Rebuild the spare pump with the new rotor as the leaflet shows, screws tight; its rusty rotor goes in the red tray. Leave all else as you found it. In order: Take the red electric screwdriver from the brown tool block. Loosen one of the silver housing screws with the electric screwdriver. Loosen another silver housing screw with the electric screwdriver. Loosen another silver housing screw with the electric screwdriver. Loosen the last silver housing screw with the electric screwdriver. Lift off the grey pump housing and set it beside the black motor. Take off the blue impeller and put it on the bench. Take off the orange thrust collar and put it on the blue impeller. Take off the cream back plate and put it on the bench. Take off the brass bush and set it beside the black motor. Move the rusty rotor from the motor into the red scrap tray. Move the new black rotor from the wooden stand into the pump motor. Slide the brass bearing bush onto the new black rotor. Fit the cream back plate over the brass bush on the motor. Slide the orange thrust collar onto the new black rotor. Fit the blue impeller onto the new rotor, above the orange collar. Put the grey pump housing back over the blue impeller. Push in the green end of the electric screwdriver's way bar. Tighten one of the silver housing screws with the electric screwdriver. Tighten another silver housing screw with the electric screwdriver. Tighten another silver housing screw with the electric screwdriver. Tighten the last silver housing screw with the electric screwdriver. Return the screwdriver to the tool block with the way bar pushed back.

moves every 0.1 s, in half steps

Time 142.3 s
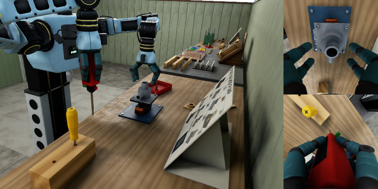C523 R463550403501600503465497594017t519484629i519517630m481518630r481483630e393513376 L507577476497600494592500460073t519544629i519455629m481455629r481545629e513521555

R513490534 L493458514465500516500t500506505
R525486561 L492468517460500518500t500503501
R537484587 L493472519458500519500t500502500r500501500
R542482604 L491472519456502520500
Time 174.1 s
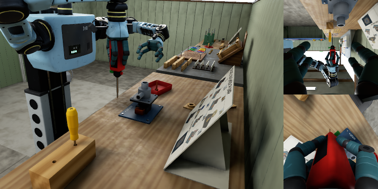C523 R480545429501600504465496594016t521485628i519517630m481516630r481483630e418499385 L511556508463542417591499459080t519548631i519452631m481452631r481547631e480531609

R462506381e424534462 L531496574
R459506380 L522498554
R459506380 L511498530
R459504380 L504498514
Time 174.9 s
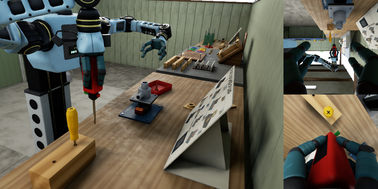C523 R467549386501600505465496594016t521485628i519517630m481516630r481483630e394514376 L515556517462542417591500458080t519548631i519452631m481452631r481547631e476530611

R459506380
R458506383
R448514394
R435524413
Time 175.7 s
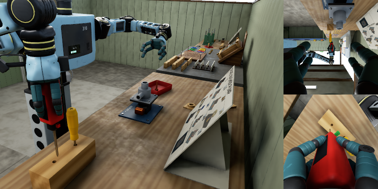C523 R446559363501600504466497594016t521485628i519517630m481516630r481483630e376527377 L515556517462542417591499458080t519548631i519452631m481452631r481547631e476530611

R475512513
hold
hold
hold
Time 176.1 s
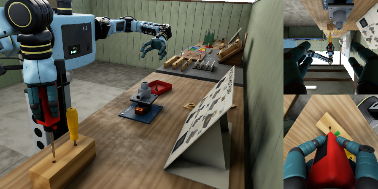C523 R445561364501600504466497594016t521485628i519517630m481516630r481483630e373529378 L515556517462542417591500458080t519548631i519452631m481452631r481547631e477530611

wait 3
R499494503i501458469m501459470r501543469 L499498503
R500494504i501458469m501459470r501543469 L500498504
Ri501458469m501459470r501543469
Rt497527484i501458469m501459470r501543468
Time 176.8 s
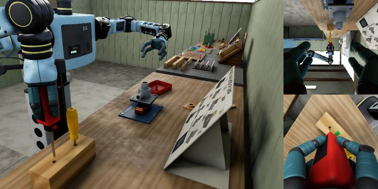C523 R445561364501600504466497594016t521485628i519517630m481516630r481483630e373529378 L516556517462542417591500458080t519548631i519452631m481452631r481547631e476530611

Ri501458469m501459470r501543468
Ri501458469m501459470r501543469
Ri502457469m502459470r501543469
R496500502i502457469m502459470r502543469
R494508501501500497500i502457469m502459470r502543469
R491516500i502458469m502459470r502543469
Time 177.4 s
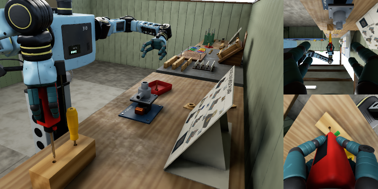C523 R444562364501600504466496594016t521485628i519517630m481516630r481483630e373530378 L516556517462542417591500458080t519548631i519452631m481452631r481547631e476530611

R494520501i502457469m502459470r502543469
R496524502i502457469m502459470r502543469
R498530501i502457469m502459470r502543469
R498536501i502457468m502459470r502543468
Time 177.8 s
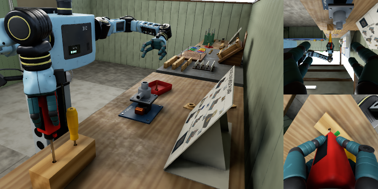C523 R444567364502600504466497594016t521485628i519517630m481516630r481483630e371531378 L515556517462542417591500458080t519548631i519452631m481452631r481547631e476530611

R498544501i502457468m502459470r502543468
R498560501
R497548499
R496538502
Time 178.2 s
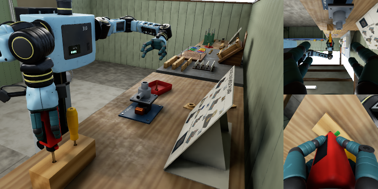C523 R444577364501600505466496594016t521485628i519517630m481516630r481483630e370533379 L516556517462542417591500458080t519548631i519452631m481452631r481547631e476530611

R497526503
R499516503
hold
R498498501
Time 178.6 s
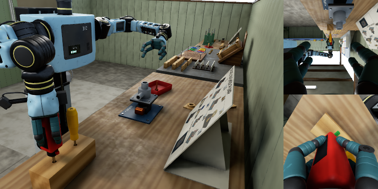C523 R444580364502600504466496594016t521485628i519517630m481516630r481483630e369533379 L515556517462542417591500458080t519548631i519452631m481452631r481547631e476530611

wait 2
R499498503t499515494i500475488m500476488r500525488
Rt500500499i500500499m500500501r500499500
Rt500498500i500502500m500502500r500498500
R498498501t499496500i500504500m500504500r500496500
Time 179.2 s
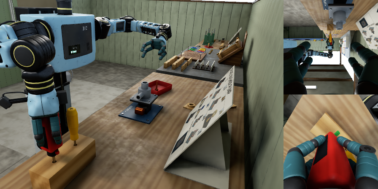C523 R444580364502600504466497594021t522483628i519520630m481518630r481480630e369533379 L515556518462542417591500458080t519548631i519452631m481452631r481547631e476530611

Rt499490501i500509500m500511500r500491500
Rt499487502i500511501m500513501r500488501
Rt498489502i500510501m500512501
Rt498495502i500505501m500505501r500495501
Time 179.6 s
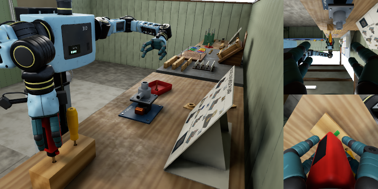C523 R444580364502600504466496594044t520469631i519530631m481531631r481470631e369533379 L515556517462542417591500458080t519548631i519452631m481452631r481547631e476530611

Rm500501500r500499500
hold
R498484501t500496500i500504500m500504500r500496500
R498460501r500495500
R498432501i500504500
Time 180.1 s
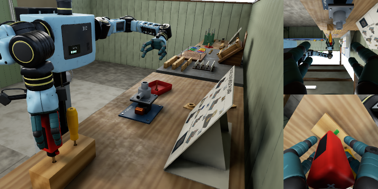C523 R444577364502600504466497594052t519466631i519534631m481534631r481466631e369533379 L515556517462542417591500458080t519548631i519452631m481452631r481547631e476530611

R498410501
R497398503t500489500i500511500m500511500r500489500
R493394510
R486402526
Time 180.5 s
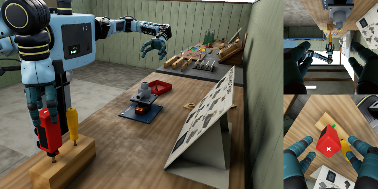C523 R444559365502600504466497594070t519456631i519543631m481543631r481457631e372530378 L516556517462542417591500458080t519548631i519452631m481452631r481547631e476530611

R475418546
R469440553
R471458548e489498505
R479472536e487488506 Le502498499
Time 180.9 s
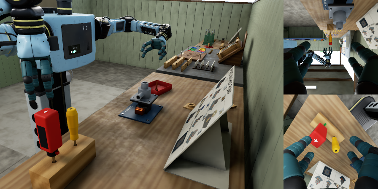C523 R439549373503600504466497594074t519455631i519545631m481545631r481455631e371529379 L515556518462542417591500458080t519548631i519452631m481452631r481547631e476530611

R488484523e494488505
Re497492503
R497496503
hold
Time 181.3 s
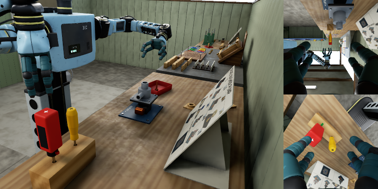C523 R438548375502600504466497594074t519455631i519545631m481545631r481455631e370528379 L516556518462542417591500458080t519548631i519452631m481452631r481547631e477530611

hold
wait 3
R497498499
hold
hold
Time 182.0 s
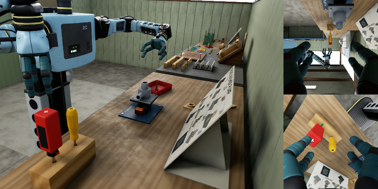C523 R438548375502600504466496594074t519455631i519545631m481545631r481455631e370528379 L515556518462542417591500458080t519548631i519452631m481452631r481547631e476530611

hold
hold
hold
hold
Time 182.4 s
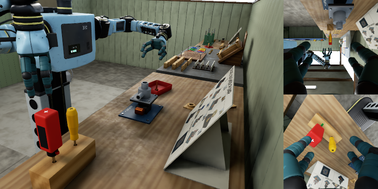C523 R438548375502600504466496594074t519455631i519545631m481545631r481455631e369528379 L515556518462542417591500458080t519548631i519452631m481452631r481547631e476530611

hold
hold
hold
hold
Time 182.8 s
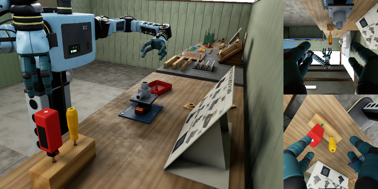C523 R438548375502600504466496594074t519455631i519545631m481545631r481455631e369528379 L515556518462542417591500458080t519548631i519452631m481452631r481547631e476530611

done
